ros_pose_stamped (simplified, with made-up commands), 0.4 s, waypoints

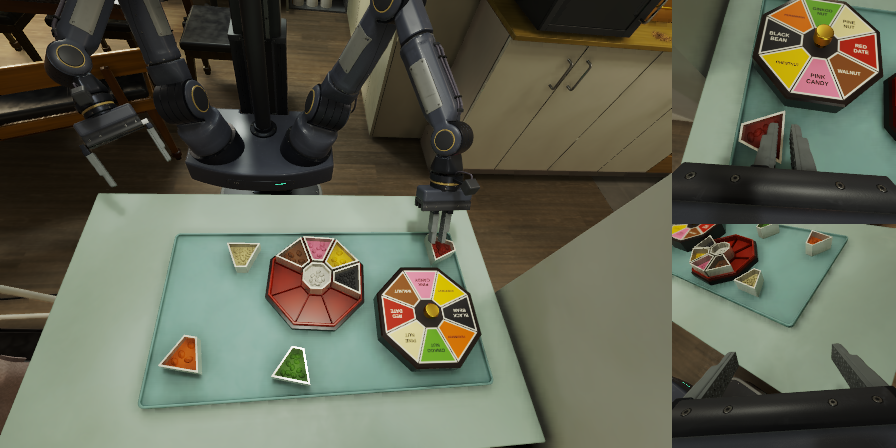R 340 -231 912, 58 45 -68, 56 -82 -7, 110. L 490 432 858, 59 2 -81, 3 -100 0, 14. Base. Camera 841 103 1479, -53 13 -84, 7 99 10
right_pose: {position: {x: 0.3397, y: -0.2306, z: 0.9117}, orientation: {x: -0.879, y: -0.258, z: -0.372, w: 0.149}}
right_gripper: {position: 0.1100}
left_pose: {position: {x: 0.4903, y: 0.4322, z: 0.8582}, orientation: {x: -0.950, y: -0.014, z: -0.311, w: 0.005}}
left_gripper: {position: 0.0136}
base: {forward: 0.0000, left: 0.0000, turn_left: 0.000}

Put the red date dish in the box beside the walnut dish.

right_pose: {position: {x: 0.3397, y: -0.2305, z: 0.9118}, orientation: {x: -0.879, y: -0.258, z: -0.372, w: 0.149}}
left_pose: {position: {x: 0.4931, y: 0.4325, z: 0.8258}, orientation: {x: -0.951, y: -0.011, z: -0.308, w: 0.005}}
base: {forward: -0.0001, left: 0.0000, turn_left: 0.000}
